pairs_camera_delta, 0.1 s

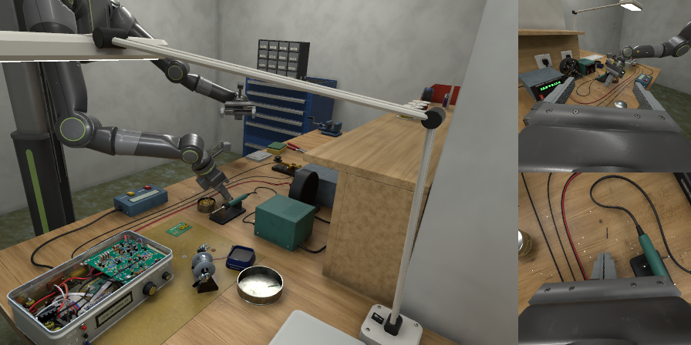R -105 72 1027, 40 67 63, 59 34 -74, 1. L -82 -223 1245, 3 45 -89, -100 -1 -3, 110. Camera 478, 6 -92 -38

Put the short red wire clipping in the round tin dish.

R: position x=+0 y=-2 z=-1 grip=-1 | L: position x=+0 y=+0 z=+0 rotation rx=+0.0 ry=+0.0 rz=-0.1
